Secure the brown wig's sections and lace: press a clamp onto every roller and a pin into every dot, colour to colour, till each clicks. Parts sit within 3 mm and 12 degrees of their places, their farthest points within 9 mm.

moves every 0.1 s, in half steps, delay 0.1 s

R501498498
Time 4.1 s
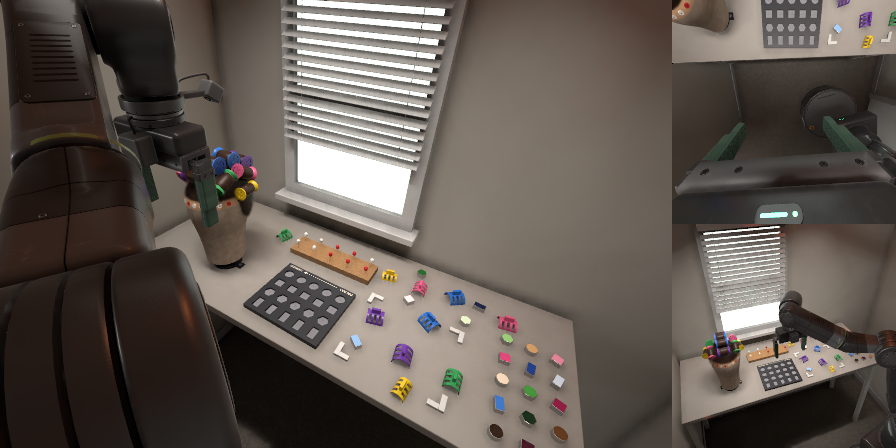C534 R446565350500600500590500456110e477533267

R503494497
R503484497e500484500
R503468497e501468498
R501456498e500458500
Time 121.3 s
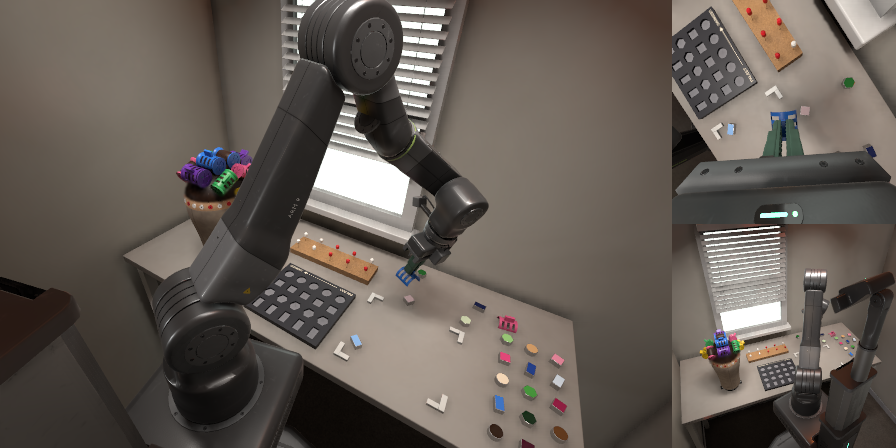C534 R551629399478595522584507554006e503509363

R423434543499492507500
R422434544499492507500
R420436543498492506500
R419438542498492506500
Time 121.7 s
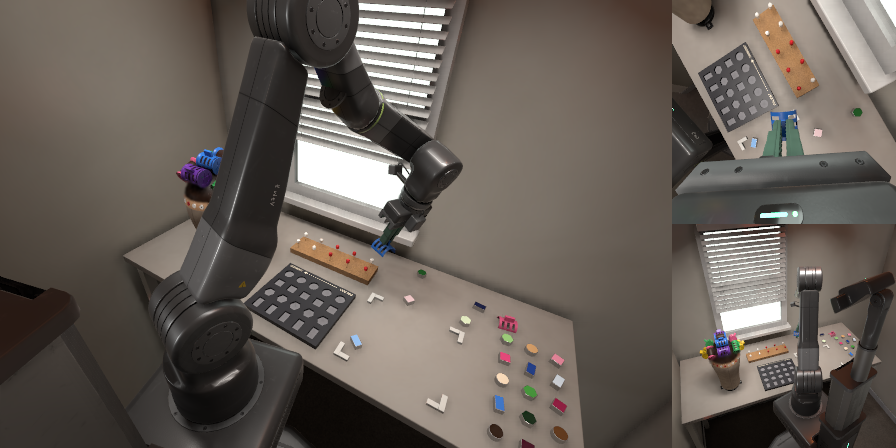C534 R535615409473594519580511559006e489502361

R417442543498492506500
R417442543498492506500
R416444545498492506500
R416444545498492506500
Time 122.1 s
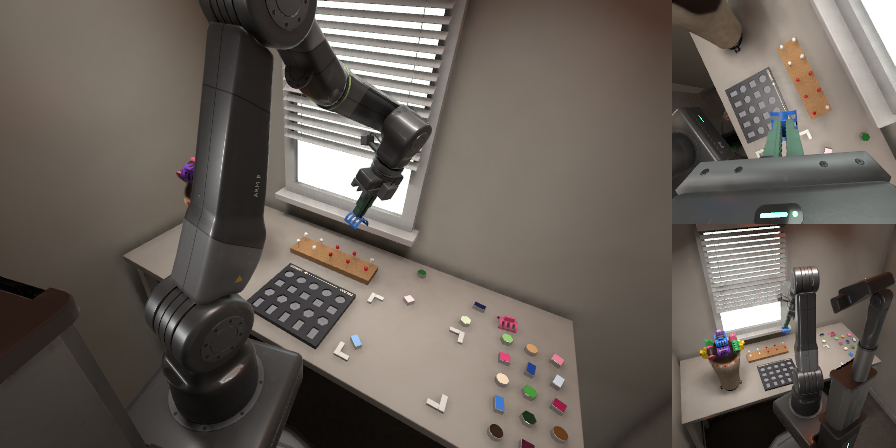C534 R517602418468594515576515563006e477497358

R416446545498492506500
R414448543498492506500
R414448543498492506500
R414450543496492505500
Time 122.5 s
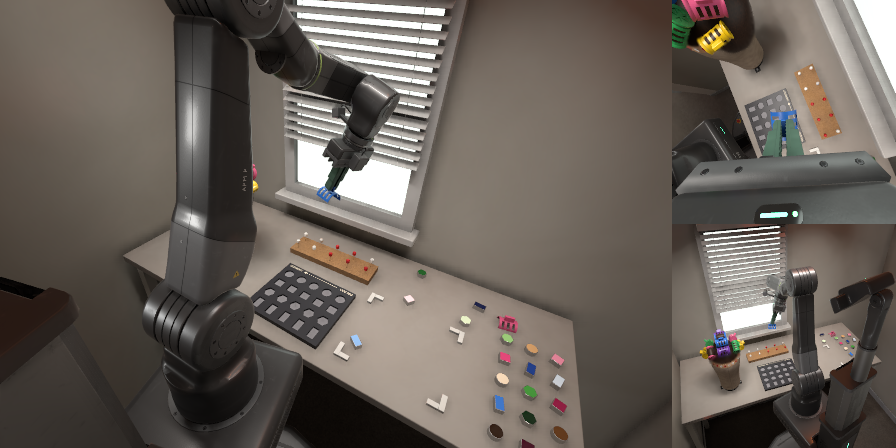C534 R499591428464593511571520567006e469495356

R414452543496490505500
R412454544496490505500
R412456544496492505500
R412456544496490505500
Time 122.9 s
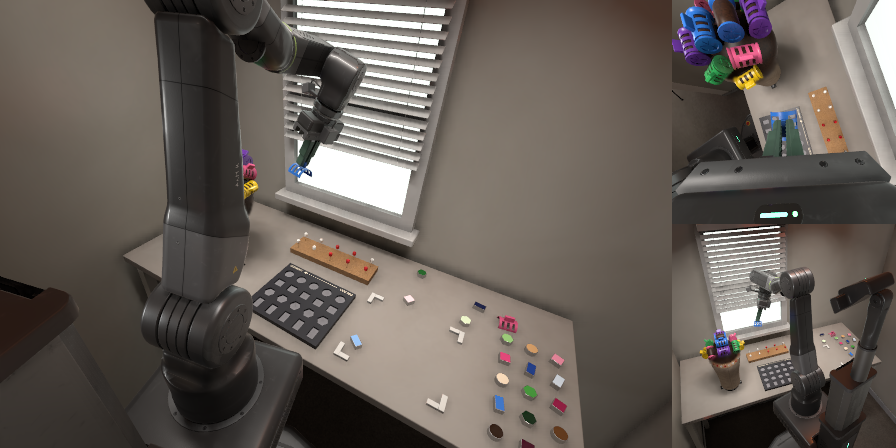C534 R480581438461592506566524571006e463495357

R410460542495490503500
R409464541495490503500
R406468541493488505500
R406470541492486504500
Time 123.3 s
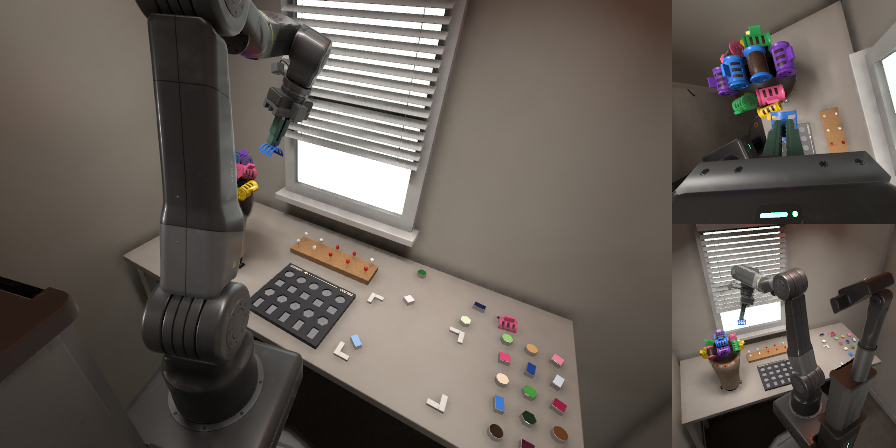C534 R461572448459591499560528575006e459496361

R406480538490486502500
R407492534490484502500
R418508523492484501500
R436522512493486499500
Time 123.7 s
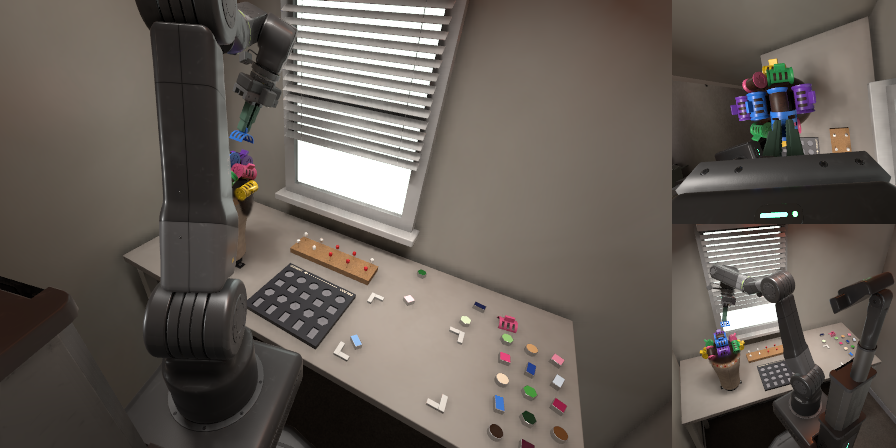C534 R441569457459590487550535579006e454499371

R460526501494492501500
R480522496499496502500
R494512495
hold
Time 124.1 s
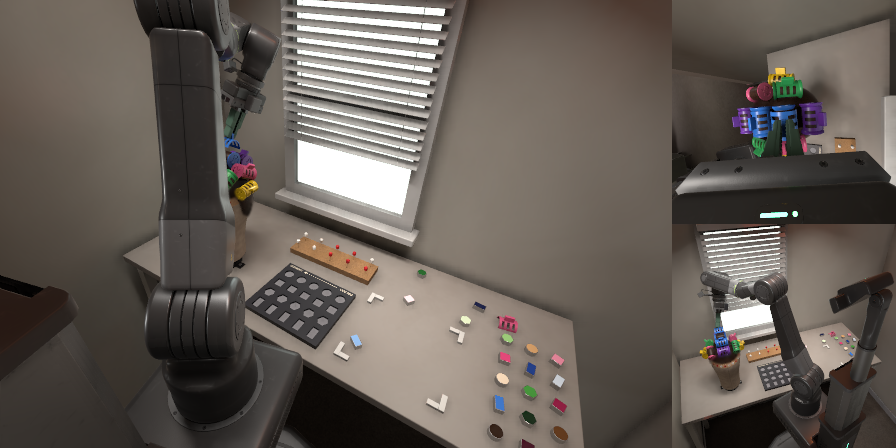C534 R433574457460590482546537581006e450502377

R503500497500500500500
hold
R501498498
hold
R501504496498500499500
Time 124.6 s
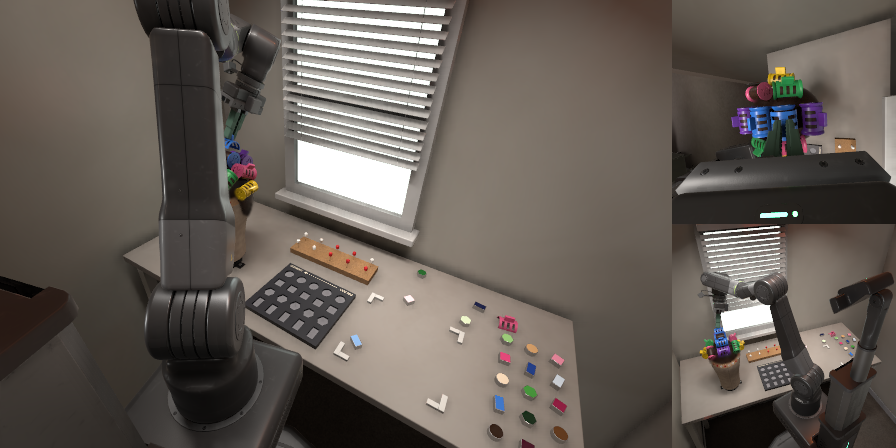C534 R433575457460590482546537581006e450502377

R499518492
R496526489498498499500
R496524489
R496522489
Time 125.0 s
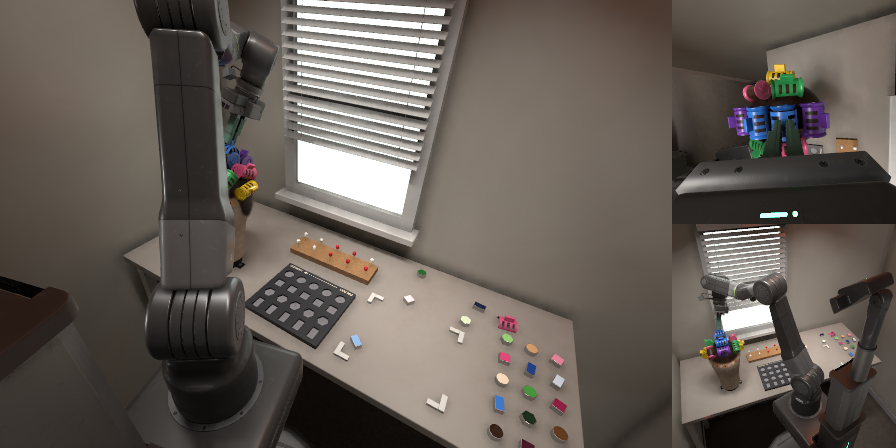C534 R432579456460590480545538581006e450502377

R495522488
R495520488
R496522489
R495528488497500497500
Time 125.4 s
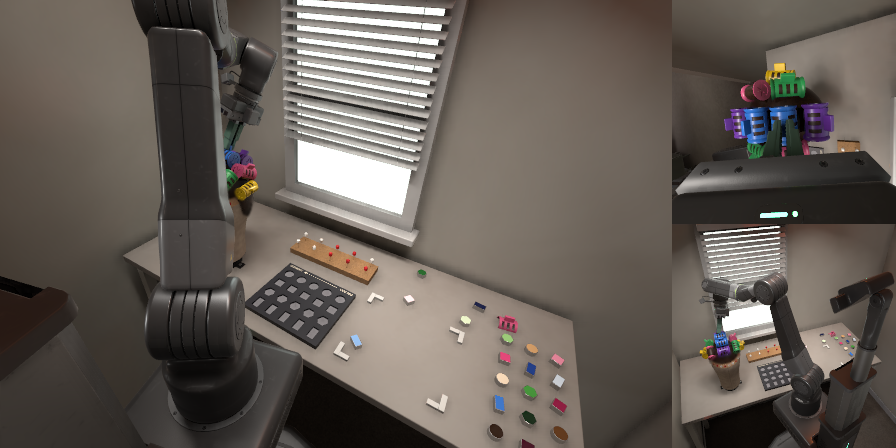C534 R431581455460590482545537581006e449501377

R494530485
R494532485
hold
R496524489
R499512494
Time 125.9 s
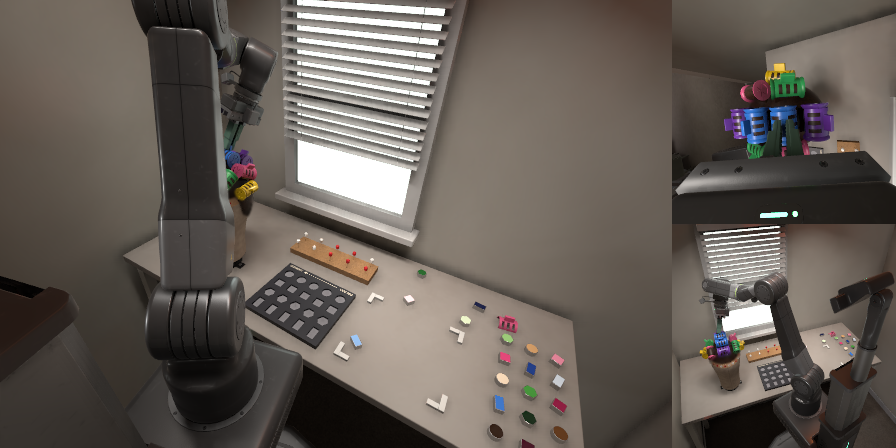C534 R431581455460590482546537581006e449501376

R503502497
R506494499
R506490499
hold
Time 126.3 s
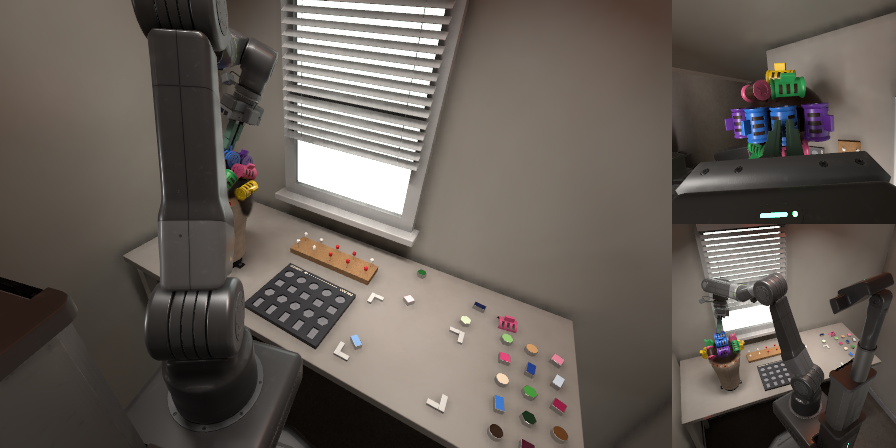C534 R431581455460590481545538581006e449502377

hold
R506490499500500497511
hold
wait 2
R504490501498500499507
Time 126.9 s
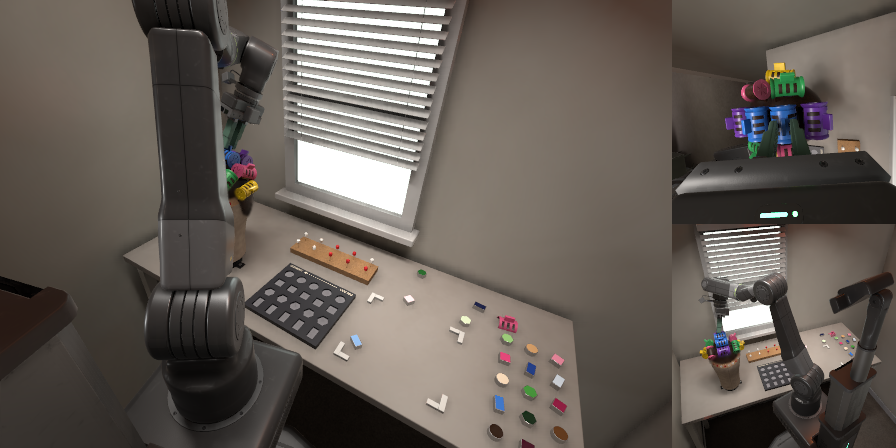C534 R432580455460590481546537581017e449502377

R509474505
R525456505504500498500
R547444503508502496500
R572448495512504492500
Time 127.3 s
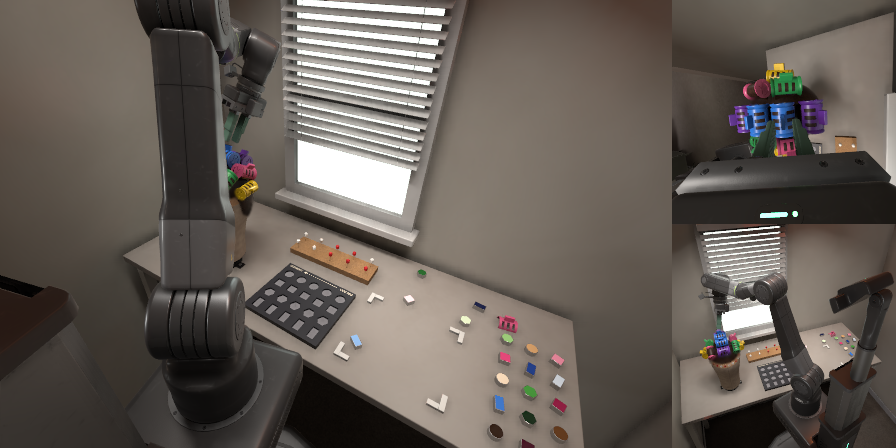C534 R435575457461590481546537581024e450502377

R592468486515504489500
R606486476515504489500
R611498470513504487500
R609506469510502488500
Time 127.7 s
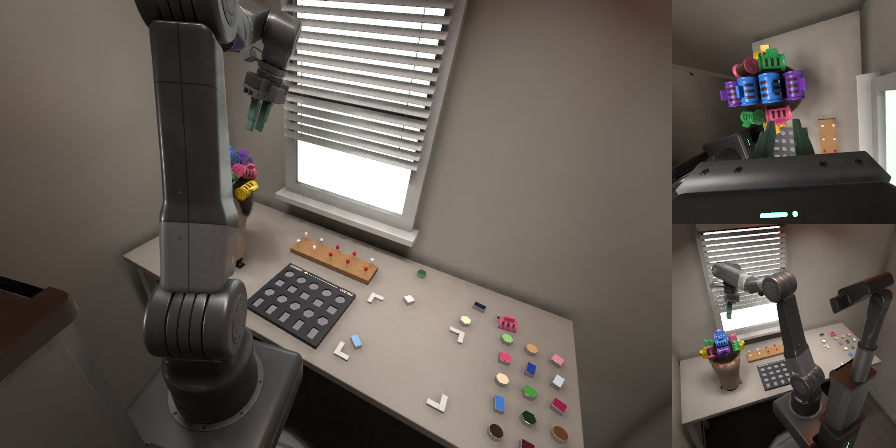C534 R453568454467594491551525582024e455498369

R606512466509502489500
R606518466507500488500
R606522463507500488500
R603526464506500489500
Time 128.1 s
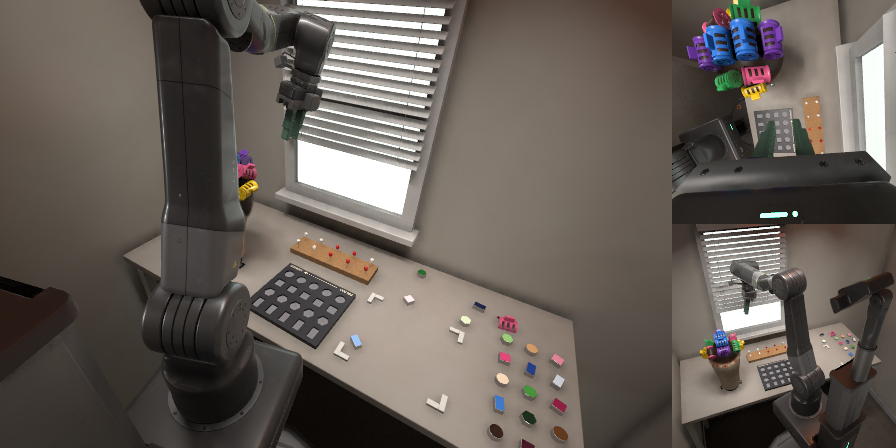C534 R477570447475597499553515583024e460496362

R604526462503500490500
R603528464503500490500
R602530462503498490500
R600532461503498490500
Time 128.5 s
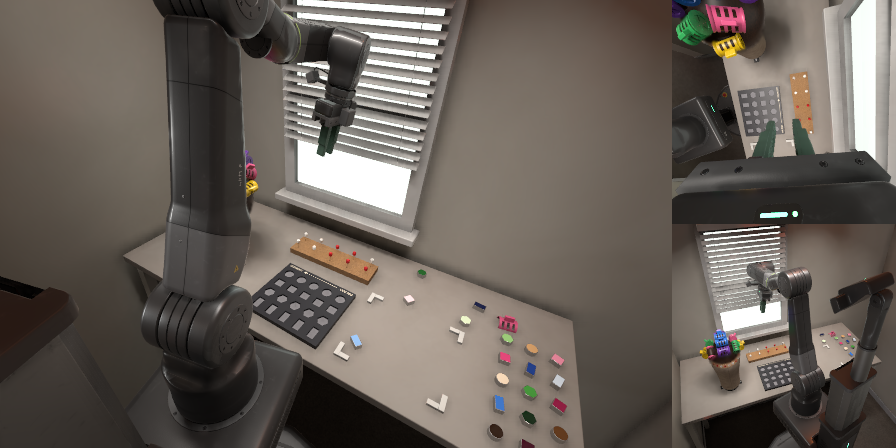C534 R499576440482598502554508584024e465496360

R600534461502498488500
R599536463502498488500
R599536463502498488500
R599538463501498490500
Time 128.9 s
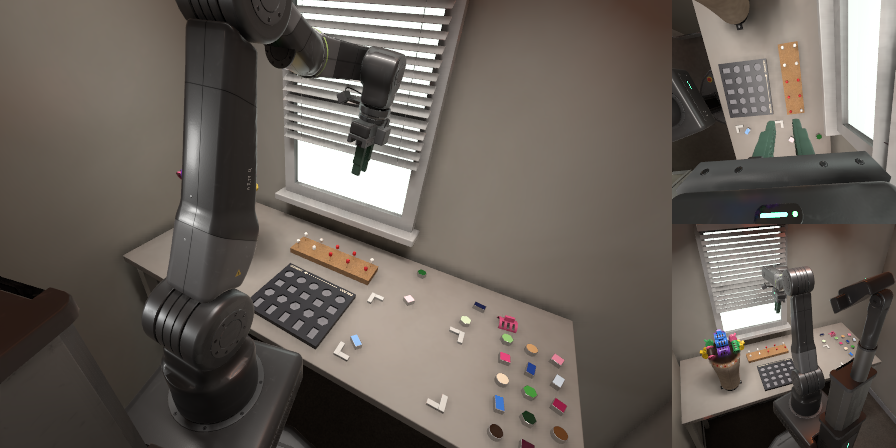C534 R521584431489599504553503585024e471497361

R597540461501498490500
R597540461501498490500
R596540460501498490500
R594542462501496490500
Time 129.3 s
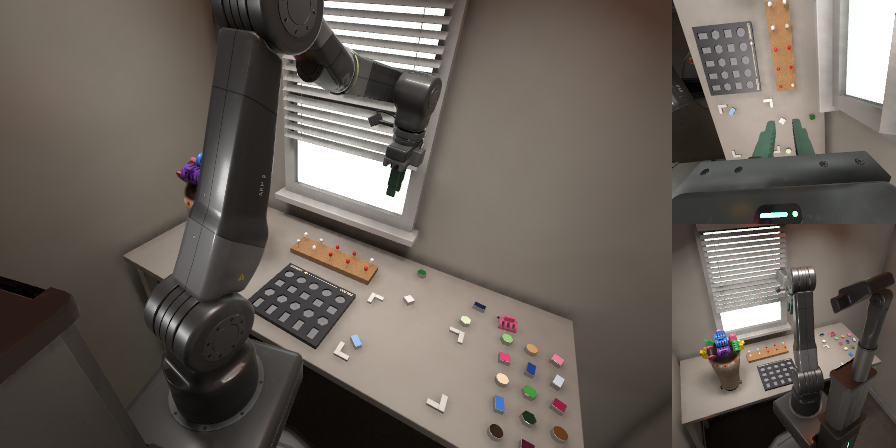C534 R543592423495600504552499586024e480500364

R594544462499496489500
R594546462499496489500
R593546460498498490500
R593546460498496490500
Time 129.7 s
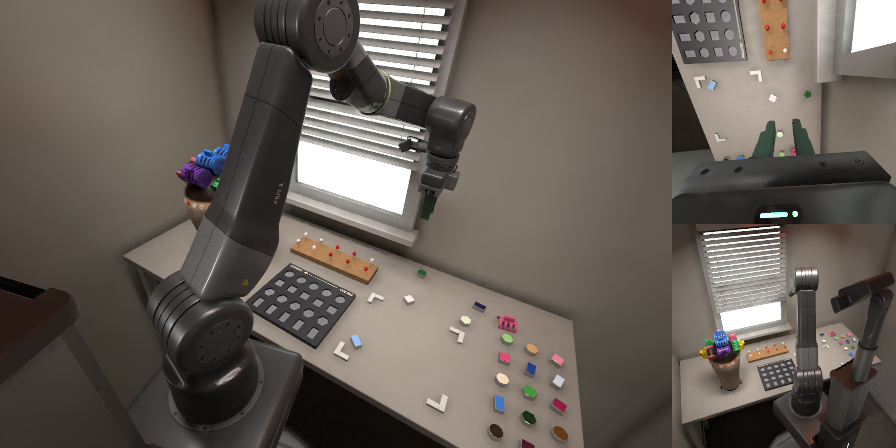C534 R564602415502600504549496587024e492505367

R592550462498496490500
R590552463498496490500
R589552462496496489500
R586554462496494489500
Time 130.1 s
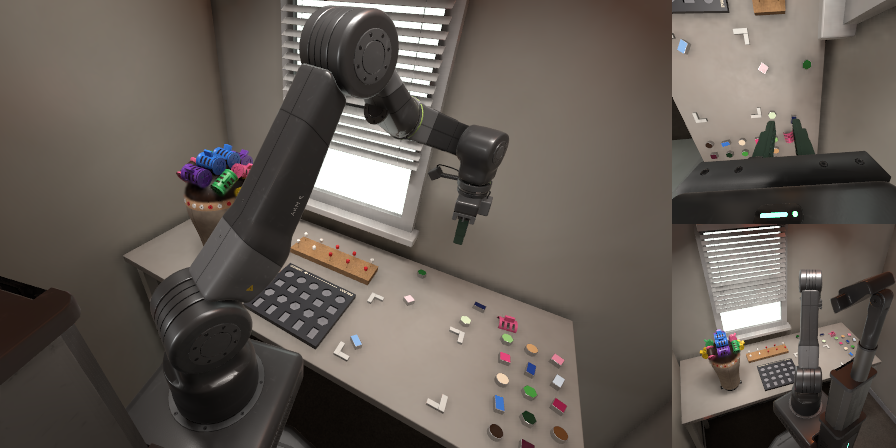C534 R584613406508600502546495588024e505512369

R586556462495494491500
R583560463493494489500
R582564464493492489500
R578568466493492489500
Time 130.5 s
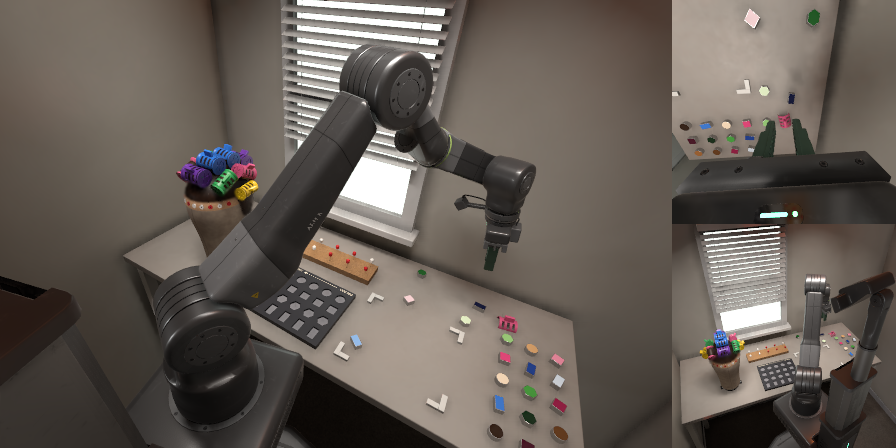C534 R603626398515599498542495591024e519523371

R574572468492492488500
R561572470491492490500
R546570479494492492500
R527558486494494495500
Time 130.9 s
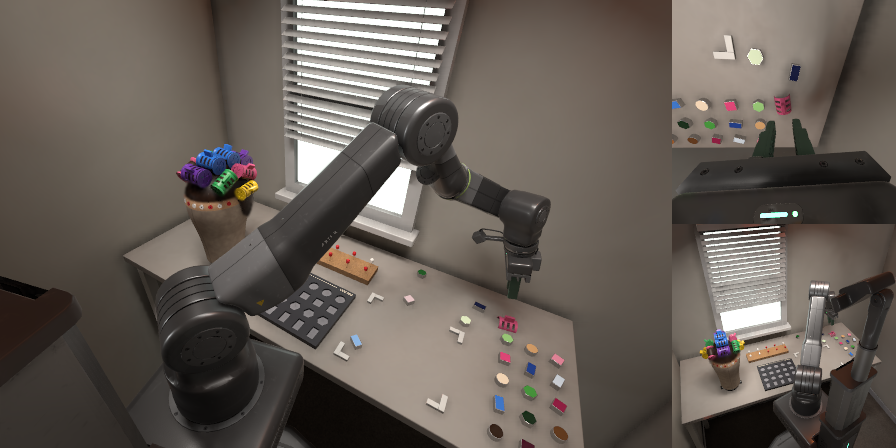C534 R619642391522597493536498593024e531536372

R512540492
R503522497500498497500
hold
R497500500
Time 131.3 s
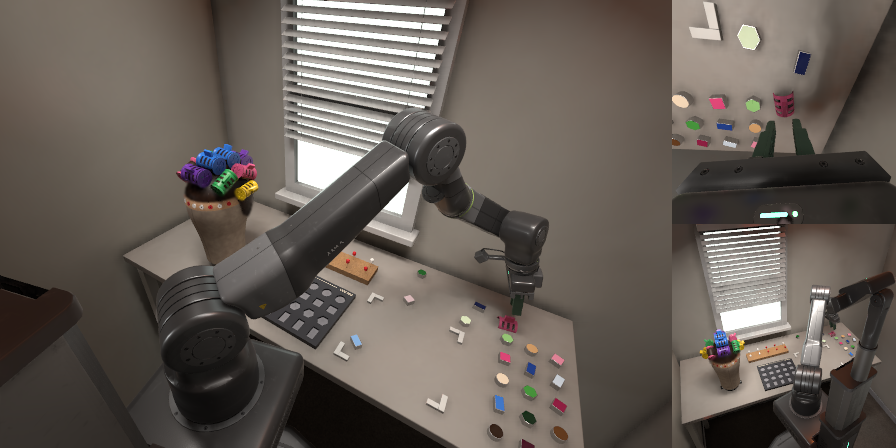C534 R624652389524597492533500594024e536543373

hold
hold
R500510500
R500524500
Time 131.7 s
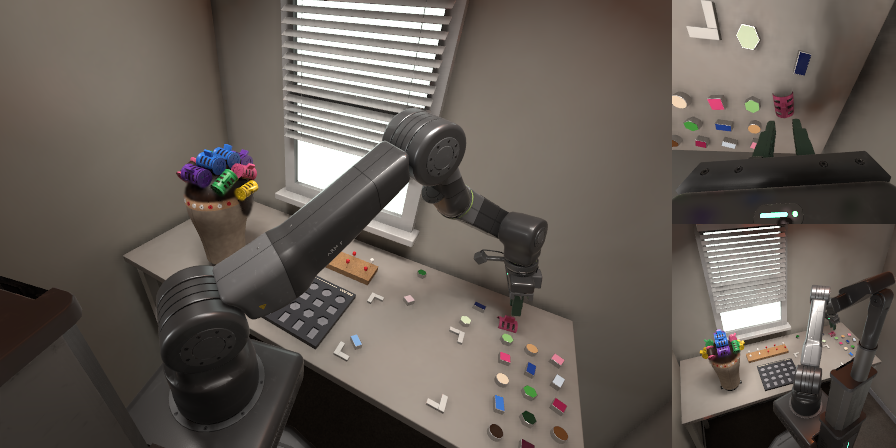C534 R624652389525597492533500594024e536543373

R500532500
R499532502
R497528500498498499500
R498524499
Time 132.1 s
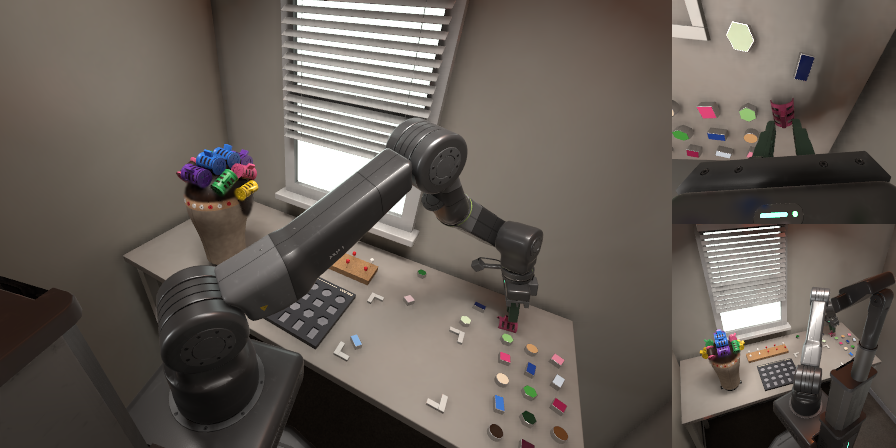C534 R624659390524597492533500595024e538547374

R498512499500500500500
R498502499
hold
R498498499500500500476
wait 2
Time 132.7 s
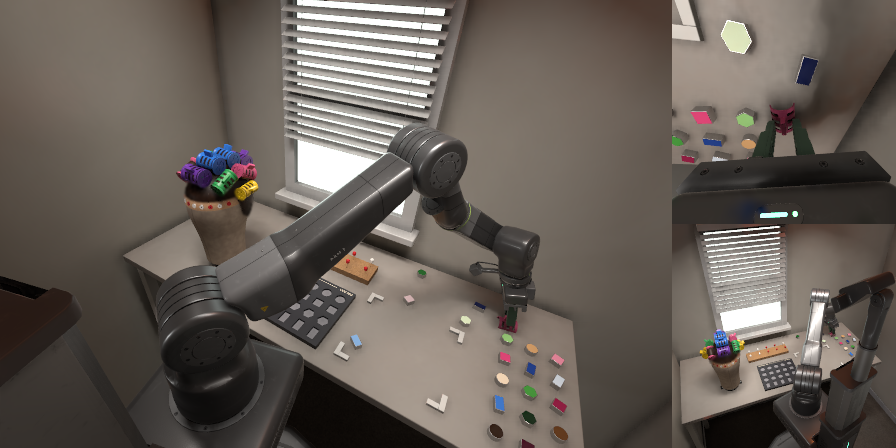C534 R624662390524597491532500595024e539549375

hold
hold
hold
R496494499
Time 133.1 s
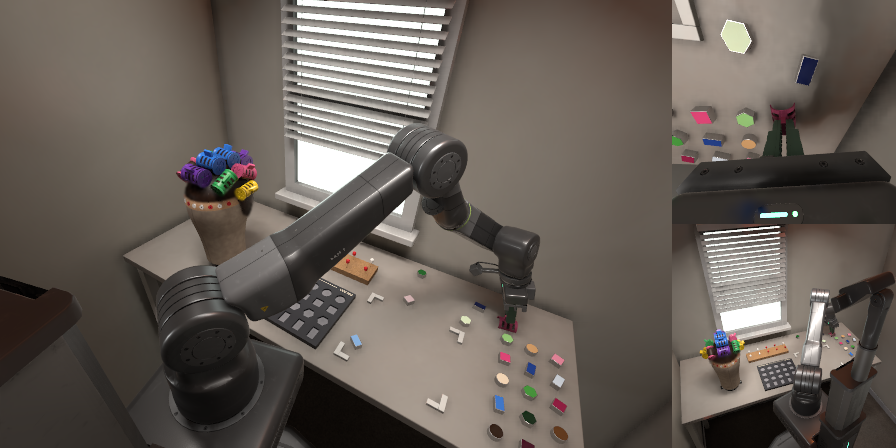C534 R624662390524597491532500595006e539549375

R496478499
R493456496
R478432492498500499500
R462416489496502499500
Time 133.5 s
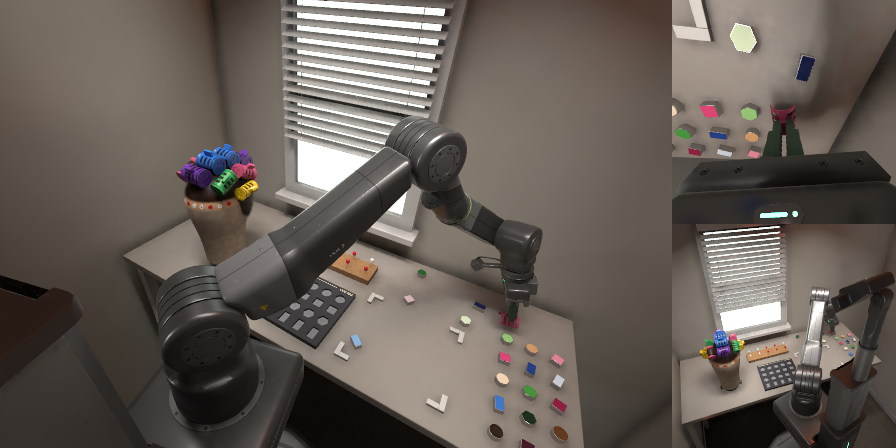C534 R623656389525597491532501595006e537546374

R445410488493502502500
R432414488492500504500
R422418490491498505500
R415424492491498505500
